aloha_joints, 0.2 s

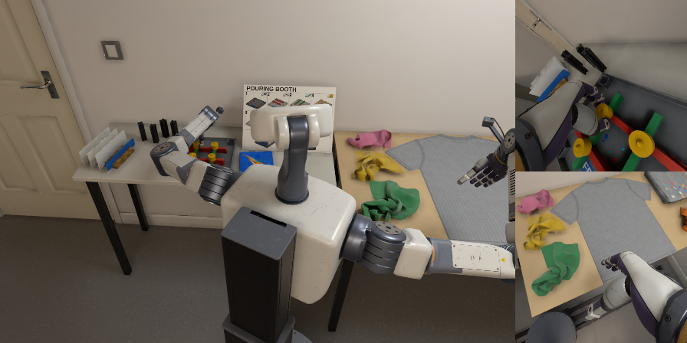R joints 67 65 -37 89 84 -100 50, 540 -392 1075, -24 49 -84, 85 -31 -42, 96, tips 15 -12 123, 21 106 124, 4 106 125, -13 107 122, -28 104 102. L joints 44 65 -41 68 34 -83 84, 527 681 849, 0 1 -100, -7 -100 -1, 24, tips 16 -28 124, 24 -68 125, 6 -66 125, -10 -43 56, -22 -42 51. Torso joints 661. Base. Camera -534 -234 1846, 67 37 -65, 48 -88 -1
[0.760, 1.134, -0.709, 1.178, 0.595, -1.449, 1.460, 0.25, 0.016, -0.028, 0.124, 0.024, -0.068, 0.125, 0.006, -0.066, 0.125, -0.010, -0.043, 0.056, -0.022, -0.042, 0.051, 1.171, 1.126, -0.648, 1.555, 1.465, -1.737, 0.879, 1.00, 0.015, -0.012, 0.123, 0.021, 0.106, 0.124, 0.004, 0.106, 0.125, -0.013, 0.107, 0.122, -0.028, 0.104, 0.102, 0.661, 0.000, 0.000, 0.000]

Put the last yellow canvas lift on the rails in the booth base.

[0.764, 1.133, -0.709, 1.176, 0.595, -1.452, 1.456, 0.27, 0.016, -0.026, 0.124, 0.024, -0.070, 0.125, 0.006, -0.068, 0.125, -0.010, -0.044, 0.056, -0.021, -0.042, 0.051, 1.171, 1.126, -0.648, 1.555, 1.465, -1.737, 0.879, 1.00, 0.015, -0.012, 0.123, 0.021, 0.106, 0.124, 0.004, 0.106, 0.125, -0.013, 0.107, 0.122, -0.028, 0.104, 0.102, 0.661, 0.000, 0.000, 0.000]
